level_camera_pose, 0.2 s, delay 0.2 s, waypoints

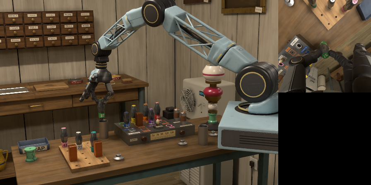R -216 437 1854, -6 100 2, -92 -7 38, 19, tips 0 -21 174, 30 103 173, 0 21 177, -30 106 172. Base. Camera 669, -1 21 98, 100 3 0
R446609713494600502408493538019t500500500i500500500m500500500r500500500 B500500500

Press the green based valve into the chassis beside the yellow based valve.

R466609736495600503408494538005t500539477i500506496m500441457r500503498
